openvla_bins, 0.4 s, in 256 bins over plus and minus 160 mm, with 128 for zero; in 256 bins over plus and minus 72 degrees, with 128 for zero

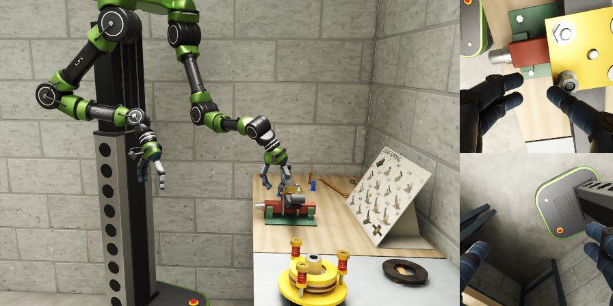R -288 107 1366, -1 97 24, -72 -17 67, 103, tips 0 -61 145, 12 59 147, -12 59 147. L 173 126 1427, 0 98 22, 95 7 -31, 24, tips 0 20 144, 12 -22 146, -12 -21 146. Base. Camera 1435, 1 -97 -23

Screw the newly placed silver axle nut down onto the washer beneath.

127 128 129 128 128 128 208 128 128 128 128 128 128 128 128 128 140 126 137 128 128 128 52 128 130 129 128 128 128 128 128 128 128 128 128
